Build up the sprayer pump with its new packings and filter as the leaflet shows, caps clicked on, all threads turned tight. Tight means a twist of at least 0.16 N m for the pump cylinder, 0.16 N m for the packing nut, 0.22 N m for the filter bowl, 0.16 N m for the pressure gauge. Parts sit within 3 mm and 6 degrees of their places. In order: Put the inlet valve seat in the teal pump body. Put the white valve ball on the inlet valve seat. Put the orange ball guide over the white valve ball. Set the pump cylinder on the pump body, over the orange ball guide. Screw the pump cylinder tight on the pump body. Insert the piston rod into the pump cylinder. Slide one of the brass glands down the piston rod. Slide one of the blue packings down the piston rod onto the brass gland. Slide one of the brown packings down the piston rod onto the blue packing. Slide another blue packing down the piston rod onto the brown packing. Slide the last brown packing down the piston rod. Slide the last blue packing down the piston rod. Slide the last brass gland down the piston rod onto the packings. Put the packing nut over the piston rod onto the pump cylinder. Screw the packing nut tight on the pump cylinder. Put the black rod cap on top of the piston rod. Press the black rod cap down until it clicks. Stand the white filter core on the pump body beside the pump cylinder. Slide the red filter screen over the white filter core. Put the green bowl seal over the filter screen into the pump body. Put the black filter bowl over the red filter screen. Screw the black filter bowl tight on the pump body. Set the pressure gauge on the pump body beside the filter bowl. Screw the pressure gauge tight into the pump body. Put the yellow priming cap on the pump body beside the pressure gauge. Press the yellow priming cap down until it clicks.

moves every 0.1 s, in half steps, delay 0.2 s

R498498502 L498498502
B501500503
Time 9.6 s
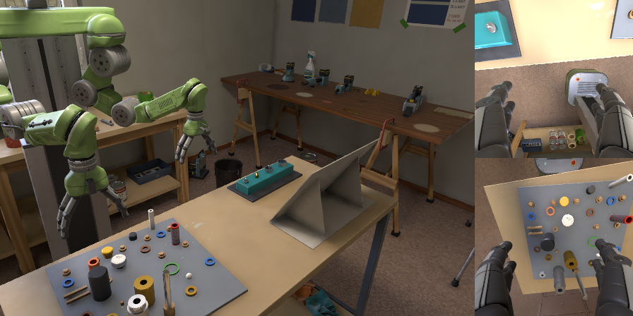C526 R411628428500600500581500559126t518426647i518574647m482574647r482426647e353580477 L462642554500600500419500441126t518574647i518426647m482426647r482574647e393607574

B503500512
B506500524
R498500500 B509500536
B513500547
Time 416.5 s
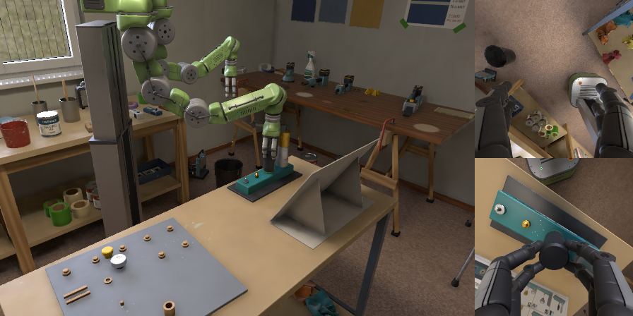C526 R537650576500600500533500594030t519477645i518523646m482523645r482478645e461603565 L493626725500600500504500400126t518574647i518426647m482426647r482574647e437590679

R494498497500604500500
R494498497500590500500
R494498497500566502500
R494498497500534502500
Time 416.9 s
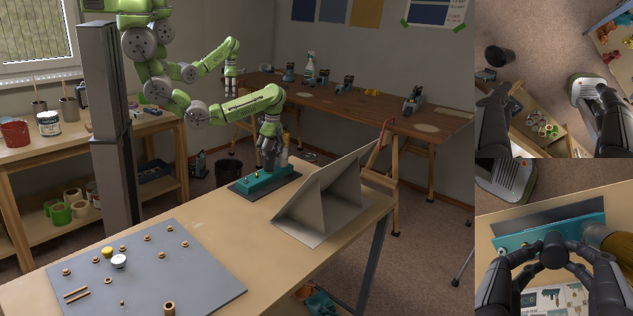C526 R537650575501600500589499546031t519477646i518524646m482523645r482479645e461605565 L493626725500600500504500400126t518574647i518426647m482426647r482574647e437590679

hold
hold
R494498497500498500500t499505499i500489497m500490497r500507498
Rt500502499i500496499m500497499r500502499
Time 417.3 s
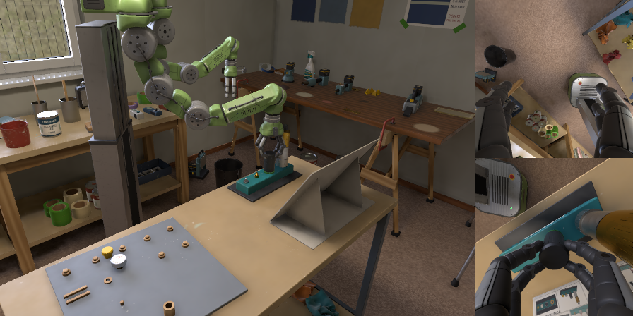C526 R537650575500600500597500526031t519477646i518524646m482523645r482479645e462606565 L493626725500600500504500400126t518574647i518426647m482426647r482574647e437590679

R496498500500498500500t500499500i500501500m500501500r500499500
R496498500500492500500t500499500i500501500m500501500r500499500
R496498498500468500500t500498500i500501500m500501500r500498500
R496498498500438500500t500497500i500502500m500502500r500498500
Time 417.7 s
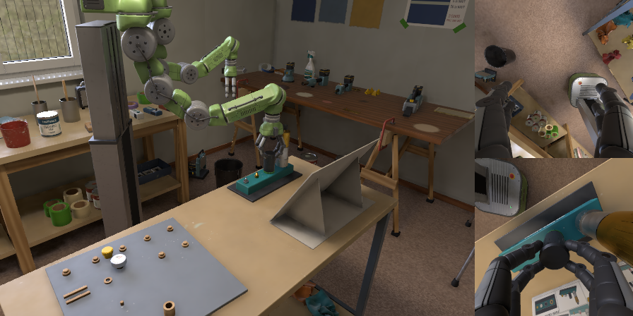C526 R537650575500600500596500527033t519476646i518525646m482524646r482477645e462606565 L493626725500600500504500400126t518574647i518426647m482426647r482574647e437590679

R498498500500414500500t500496500i500503500m500504500r500496500
R498498500500398500500
R496500500500392502500i500501500m500503500
R498498498500392500500t500499500r500497500
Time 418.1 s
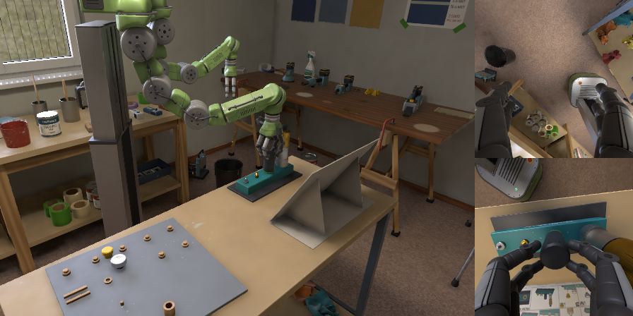C526 R536650575500600500572500569040t519473646i518529646m482527646r482475646e461605565 L493626725500600500504500400126t518574647i518426647m482426647r482574647e437590679

R498498498500392500500t500498500i500501500
R498498498500390500500t500498501m500501501r500497501
R498498500500390500500m500501501
R498500498500390500500
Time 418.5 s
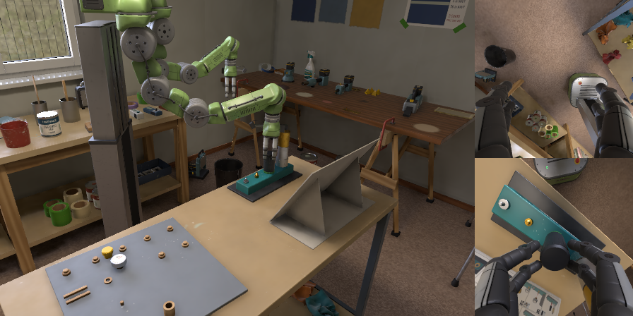C526 R536650575500600500502500600043t519471646i518530646m482529646r482471646e461603565 L493626725500600500504500400126t518574647i518426647m482426647r482574647e437590679

R498500498500392500500
R498498498500392500500
R496498498500392500500
R496498498500392500500
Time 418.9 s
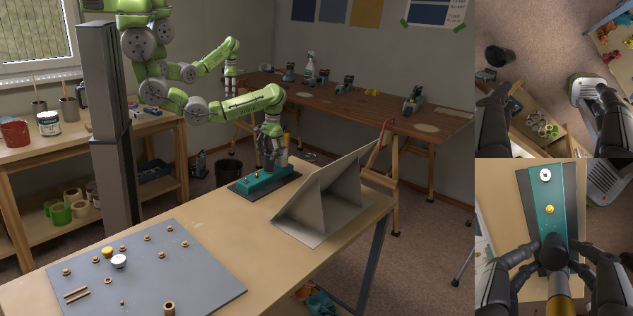C526 R537650575500600500430500572045t519470647i518530646m482530647r482470647e461601565 L493626725500600500504500400126t518574647i518426647m482426647r482574647e437590679

R498498498500390500500
R498498500502390500500
R498498500502390500500
R498498498500392498500
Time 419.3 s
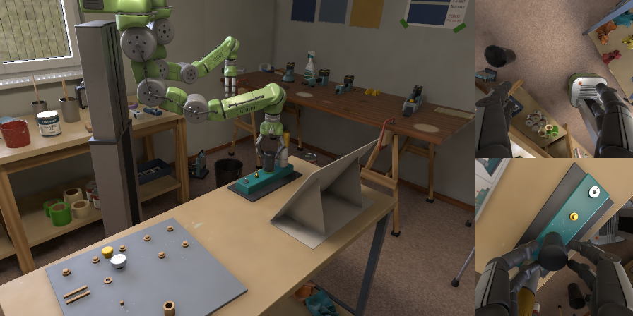C526 R536650575500600499401500511045t519470647i518530646m482530647r482470647e461599565 L493626725500600500504500400126t518574647i518426647m482426647r482574647e437590679

R498500498500392498500
R498500498500394500500
R498498498500404500500
R498498498500422500500
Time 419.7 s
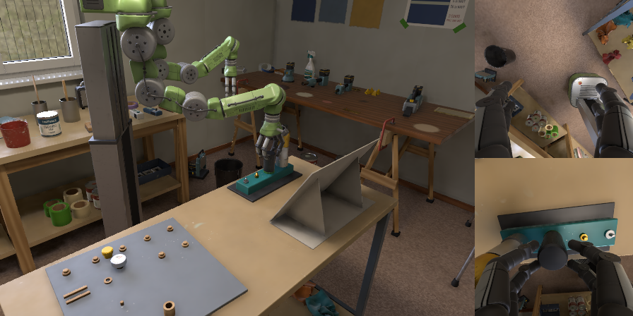C526 R536650576500600500429500429045t519470647i518530646m482530647r482470647e460597565 L493626725500600500504500400126t518574647i518426647m482426647r482574647e437590679

R496498500500454500500
hold
R498500498
hold
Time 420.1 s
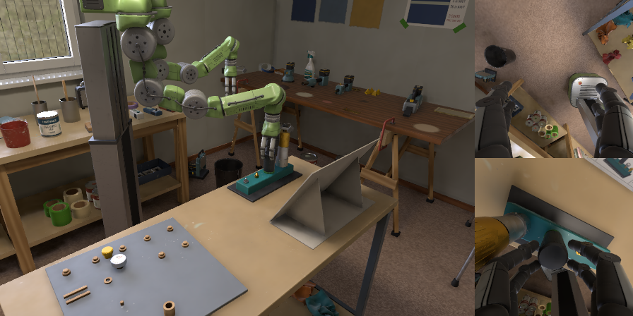C526 R536650576500600500468500405045t519470647i518530646m482530647r482470647e460595565 L493626725500600500504500400126t518574647i518426647m482426647r482574647e437590679

Rt500503500i500498500m500497500r500503500
Rt500509500i500492500m500492500r500508500
Rt500503500i500498500m500498500r500502500
Rt500504499i500494499m500493499r500506499
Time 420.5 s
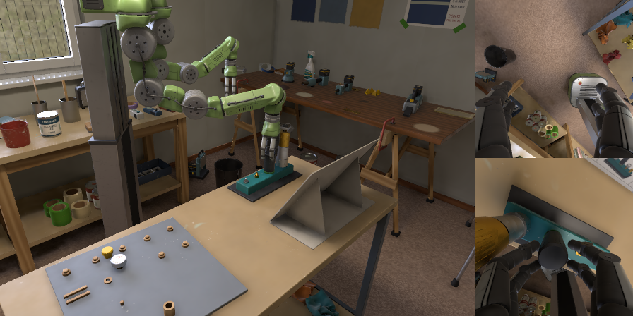C526 R536650575500600500468500405042t519471647i518529646m482529647r482471647e460595565 L493626725500600500504500400126t518574647i518426647m482426647r482574647e437590679

Rt500507497i500490497m500490497r500510497
Rt500508497i500489497m500489497r500511497
R496498498500504500500t500506498i500494498m500493498r500507498
R496498498500530500500t499506498i500494498m500493498r500508498
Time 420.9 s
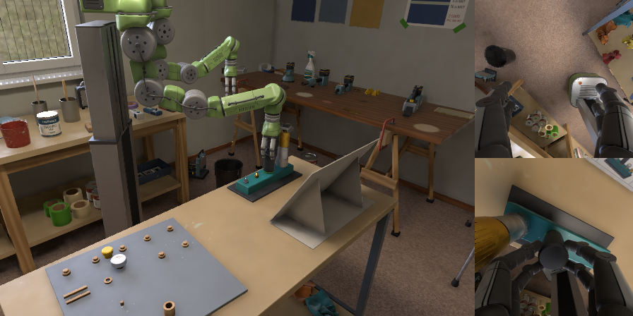C526 R537650576500600500468499405032t519475646i518523645m482522646r482477646e460595565 L493626725500600500504500400126t518574647i518426647m482426647r482574647e437590679

R496498498500562500500t499507498i500493498m500492497
R498498498500588500500t500509498i500491498m500491497r500510497e502494500
R498498498500602498500t500510497i500490497m500489496r500512496
R496498496500608498500i500489497
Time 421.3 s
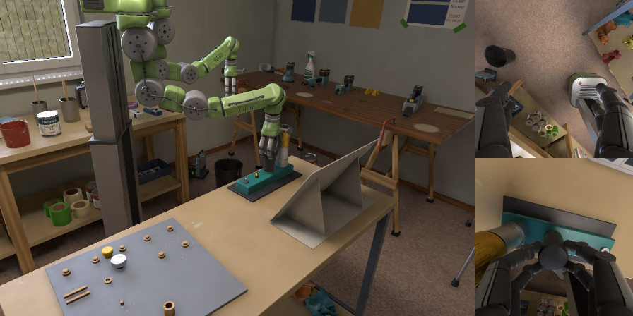C526 R536650576500600499449499414031t518475646i518522645m482522646r482477646e460596565 L493626725500600500504500400126t518574647i518426647m482426647r482574647e437590679

R496498496500610500500
R498498496500610500500r500512496
R498496496500610500500
R496496496500610500500
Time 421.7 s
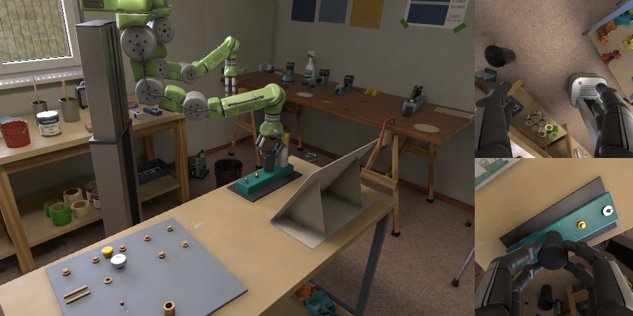C526 R536650576500600500401500483030t519476646i518522645m482521645r482477646e460596565 L493626725500600500504500400126t518574647i518426647m482426647r482574647e437590679

R496498496500610500500
R496496496500610500500
R496496496500610500500
R496496496500610500500
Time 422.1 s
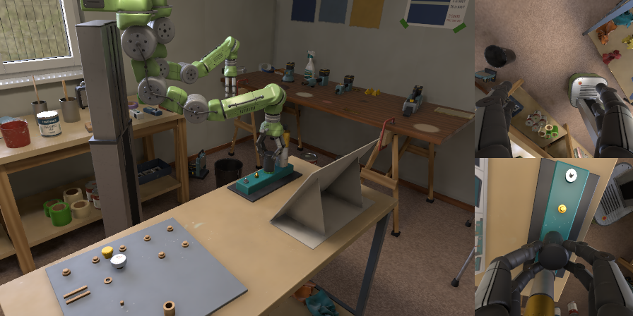C526 R537651576500600500419500558030t519476646i518522645m482522645r482477645e461599565 L493626725500600500504500400126t518574647i518426647m482426647r482574647e437590679

R494496496500610500500
R494498496500610500500
R494498496500610500500
R494496496500610500500
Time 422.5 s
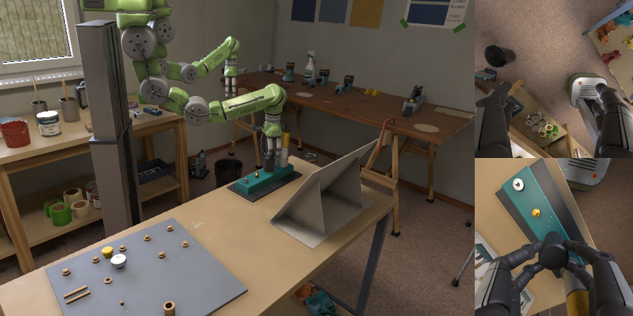C526 R537651576500600500484500599030t519476646i518522645m482522645r482478645e461601565 L493626725500600500504500400126t518574647i518426647m482426647r482574647e437590679

R494496496500610500500
R494498497500610500500
R494498497500608500500
R494496497500596500500i500487496m500487497r500510497
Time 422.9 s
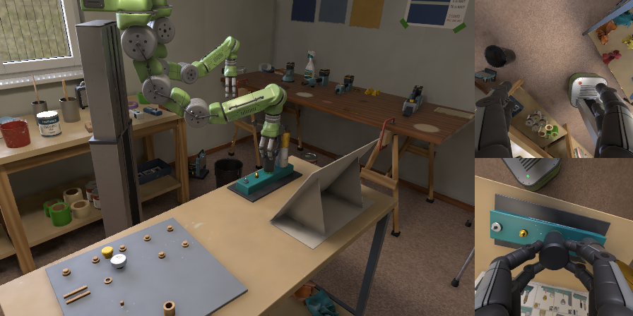C526 R537651576500600500560500580030t519477646i518523645m482523645r482479645e461603565 L493626725500600500504500400126t518574647i518426647m482426647r482574647e437590679

R494496497500580500500
R496496498500548500500
hold
hold
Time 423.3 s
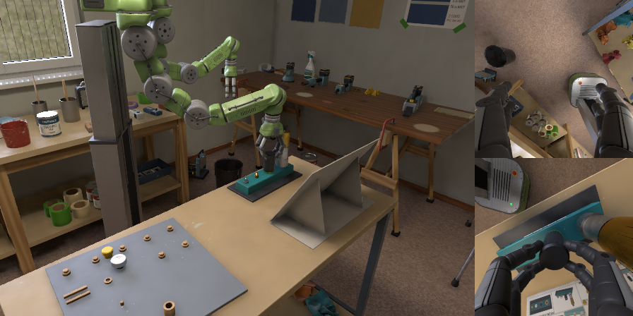C526 R537651576500600500596500529030t519477646i518523645m482523646r482479645e461605565 L493626725500600500504500400126t518574647i518426647m482426647r482574647e437590679

hold
Rt500504499i500493498m500493498r500505499
R496496498500498500500t500501500i500499500m500499500r500501500
Rt500499500i500501500m500501500r500499500
R496498498500492500500t500498500i500501500m500501500r500498500
R496498498500466500500t500498500i500502500m500502500r500498500
R496498498500438500500t500497500i500502500m500502500r500497500
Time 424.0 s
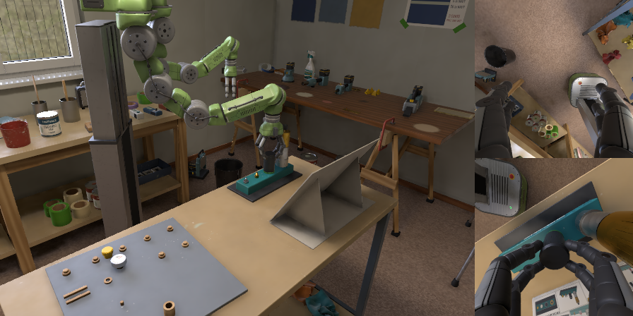C526 R537650576500600500596500527033t519476646i518525646m482525646r482478646e461605565 L493626725500600500504500400126t518574647i518426647m482426647r482574647e437590679

R498500498500412500500t500497500i500503500m500504500r500497500
R498500498500398500500m500503500r500497500
R498498500500392500500m500501500
R498498500500392500500t500499500m500501500r500497500
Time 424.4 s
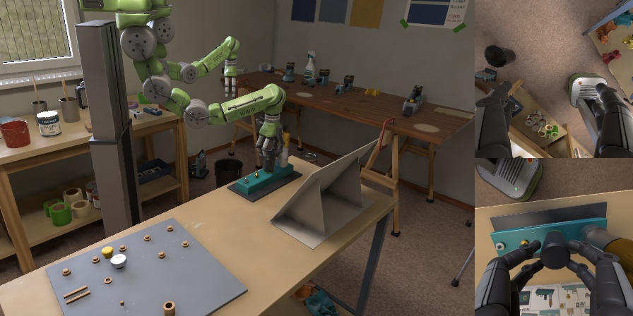C526 R536651575500600500572500569040t519473646i518528646m482528646r482475646e461604565 L493626725500600500504500400126t518574647i518426647m482426647r482574647e437590679

R498498498500392500500t500498500i500501500m500501500r500497500
R496498498500390500500
R498498498500390500500m500501500r500498500
R498500500500390500500m500501500
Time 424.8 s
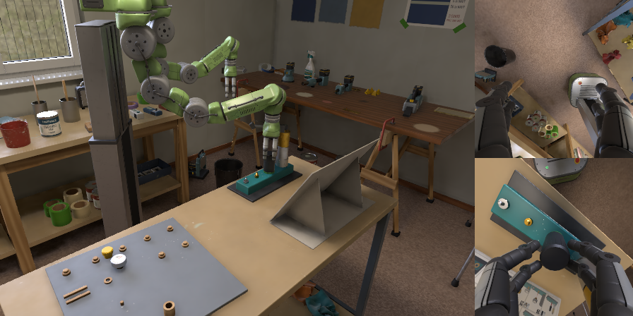C526 R537650575500600500502500600043t519471646i518529646m482529646r482471646e461603565 L493626725500600500504500400126t518574647i518426647m482426647r482574647e437590679

R498498500500392500500
R498498498500392500500
R498498498500392500500
R496500498500392500500
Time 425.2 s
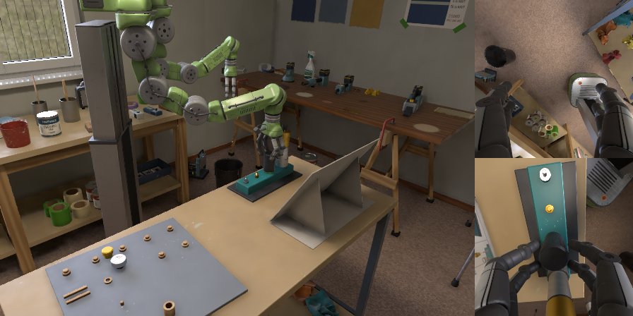C526 R536650576500600500430500572044t519470646i518530646m482530646r482470646e461601565 L493626725500600500504500400126t518574647i518426647m482426647r482574647e437590679

R496498500500390500500
R498498498500390498500
R498498498500392498500
R498498498500392500500
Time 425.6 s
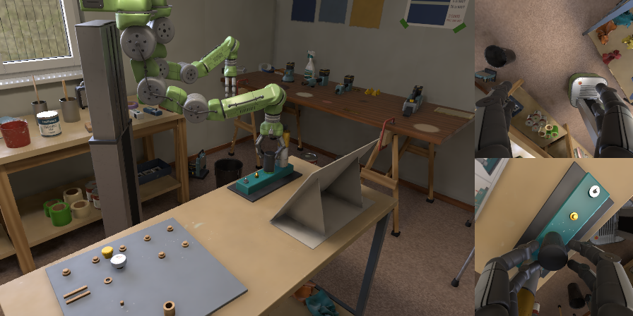C526 R536651575499600500401499511044t519470646i518530646m482530646r482470646e461598565 L493626725500600500504500400126t518574647i518426647m482426647r482574647e437590679

R498498498500392500500
R498500498500392500500
R498500498500404500500
R498498500500422500500
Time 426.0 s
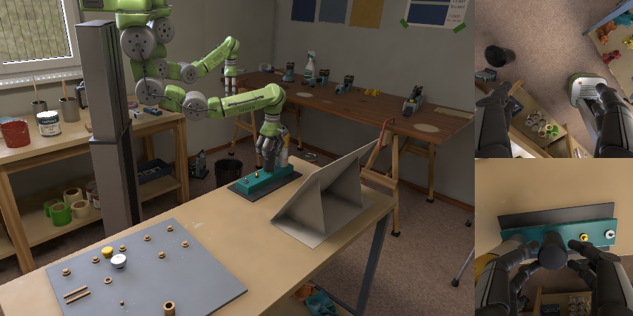C526 R536650575500600500429500430044t519470646i518530646m482530646r482470646e460596565 L493626725500600500504500400126t518574647i518426647m482426647r482574647e437590679

R498498500500454500500
R496498500500482500500t499499501r500499501
hold
hold
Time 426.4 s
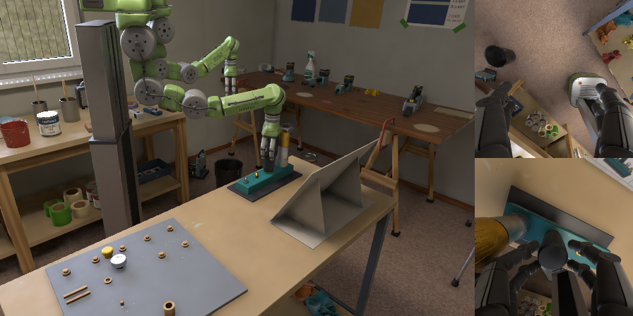C526 R536650575500600500467500405044t519470646i518530646m482530646r482470646e460594565 L493626725500600500504500400126t518574647i518426647m482426647r482574647e437590679

Rt500503500i500498500m500498500r500503500
Rt500509500i500492501m500492501r500509500
Rt500503499i500499500m500498500r500502499
R498500498t500505499i500494499m500494499r500507499
Rt500508497i500490497m500490497r500510497
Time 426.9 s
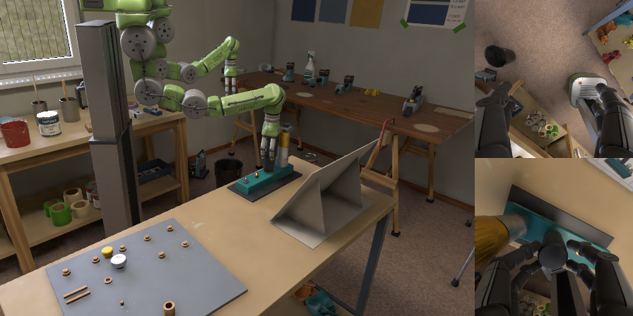C526 R536650576500600500469500405037t518473647i518526647m482526647r482474647e460594565 L493626725500600500504500400126t518574647i518426647m482426647r482574647e437590679

Rt500512496i500485495m500485495r500515495
Rm500488496
Rt500513497i500486496m500488496r500514496
R498496496500506500500
R498496496500530500500
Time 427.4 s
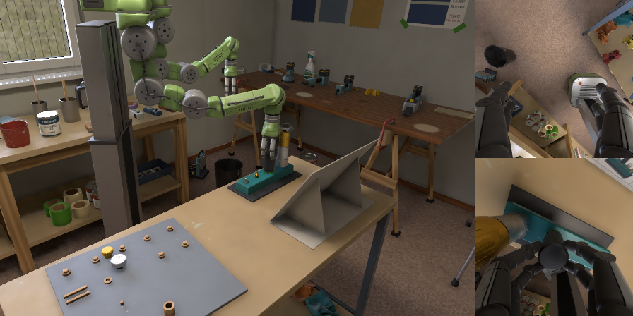C526 R536651576500600499469499405031t518475646i518522645m482521645r482478645e460595565 L493626725500600500504500400126t518574647i518426647m482426647r482574647e437590679

R498498496500560500500i500486496
R498498496500588500500
R498498496500604500500
R496498496500610500500
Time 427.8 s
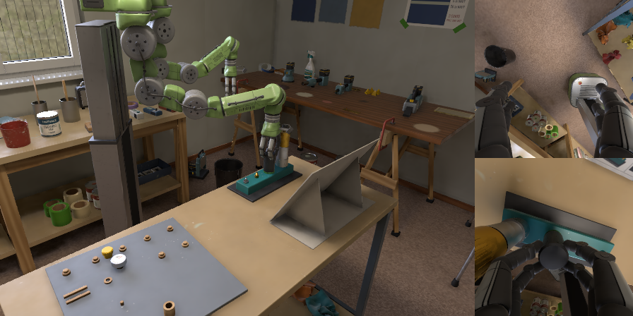C526 R536651576500600500456500410030t519476646i518522646m482521645r482478646e460595565 L493626725500600500504500400126t518574647i518426647m482426647r482574647e437590679

R496498496500610500500
R496498496500612500500
R496498496500612500500
R497498494500610500500
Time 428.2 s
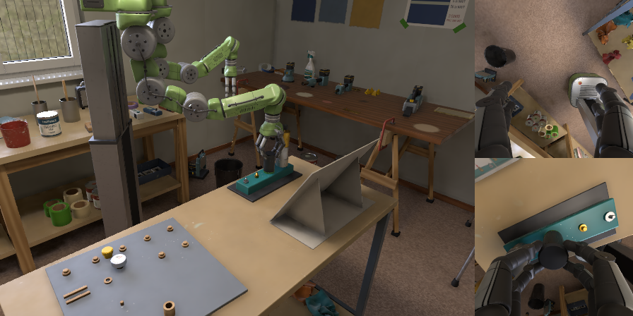C526 R536651576500600500404500472030t519476647i518522646m482521645r482478646e460598565 L493626725500600500504500400126t518574647i518426647m482426647r482574647e437590679

R497498494500612500500
R497498494500612500500
R497498494500612500500
R495498494500612500500
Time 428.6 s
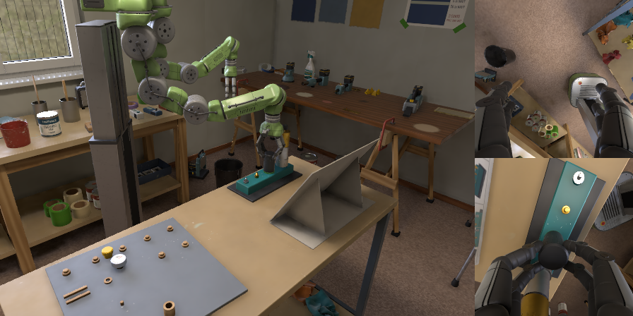C526 R537651576500600500413500549030t519477646i518522646m482521645r482478646e461600565 L493626725500600500504500400126t518574647i518426647m482426647r482574647e437590679

R494498496500610500500
R494498496500610500500
R494498496500612500500
R494498496500612500500i500485495m500486496
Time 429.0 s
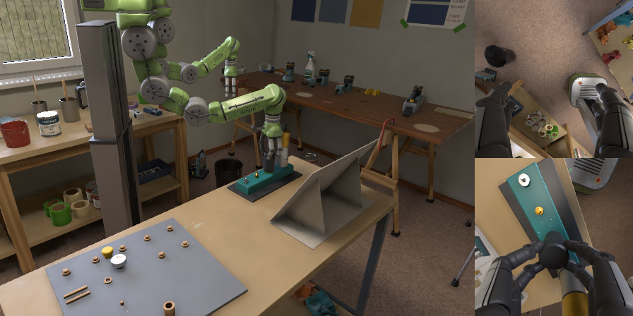C526 R537651576500600500474500597030t519477646i518523646m482522645r482479646e461602565 L493626725500600500504500400126t518574647i518426647m482426647r482574647e437590679

R494498496500612500500
R494498497500610500500
R494498497500608500500
R494498497500598500500
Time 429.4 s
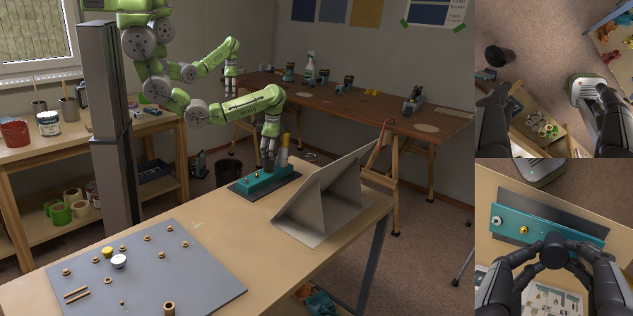C526 R537651576500600500551500586030t519478646i518523646m482522646r482479646e461604565 L493626725500600500504500400126t518574647i518426647m482426647r482574647e437590679

R496498498500582500500
R496498498500548500500
R496498498500518500500
hold
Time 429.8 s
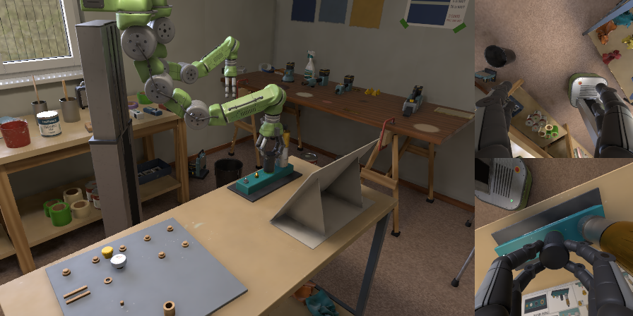C526 R537651576500600500594500534030t519478646i518523646m482522646r482480646e462605565 L493626725500600500504500400126t518574647i518426647m482426647r482574647e437590679

hold
Rt500505498i500492498m500493498r500506498
Rt500501500i500499500m500499500r500501500
R496498498500498500500t500499500i500501500m500501500r500499500
R496498498500492500500t500498500i500501500m500501500r500498500
R496498498500468500500t500498500i500502500m500502500r500498500
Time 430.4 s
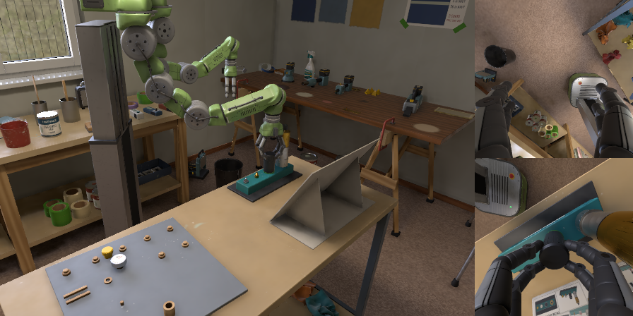C526 R537651575500600500596500526032t519477647i518525646m482523646r482479646e462605565 L493626725500600500504500400126t518574647i518426647m482426647r482574647e437590679

R496498498500440500500t500497500i500502500m500502500r500497500
R496498500500414500500t500494500i500505500m500506500r500494500
R498500500500398500500i500506500m500507500r500494500
R498500500500392500500m500507500r500495500
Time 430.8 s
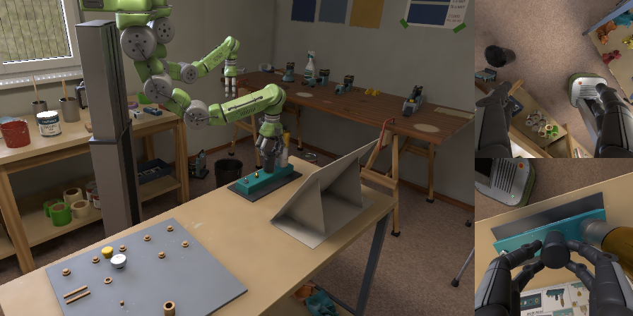C526 R536651575500600500584500554038t519474647i518528646m482526646r482476646e461605565 L493626725500600500504500400126t518574647i518426647m482426647r482574647e437590679

R498498500500390500500i500501500m500503500
R498498500500390500500t499500500i500498500m500500501
R498498498500390500500
R498498498500392500500m500498500
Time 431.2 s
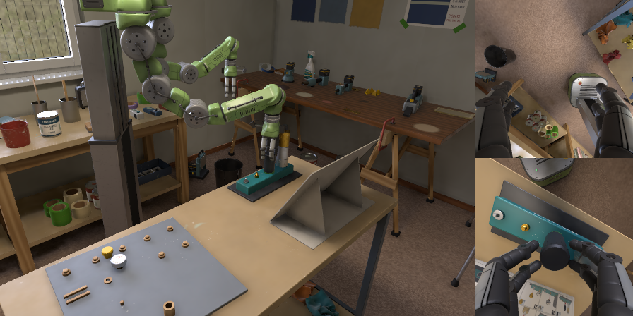C526 R536651576500600500521500598047t519469647i518532646m482532646r482470646e461604565 L493626725500600500504500400126t518574647i518426647m482426647r482574647e437590679

R498498498500392500500
R498498498500392500500
R496498498500390500500
R498498498500390500500
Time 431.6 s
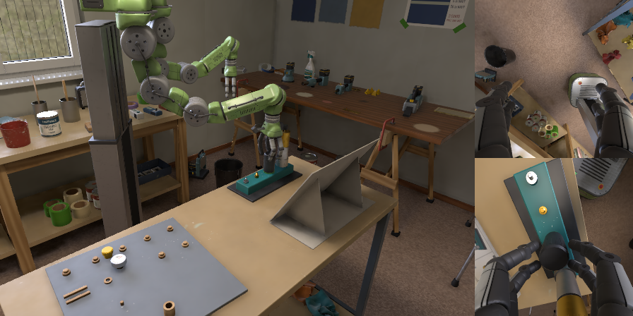C526 R536651576500600500446500584045t518469647i518530646m482531646r482470646e461602565 L493626725500600500504500400126t518574647i518426647m482426647r482574647e437590679

R498500498500392500500
R498500500500392500500
R498498500500392500500
R498498498500390498500
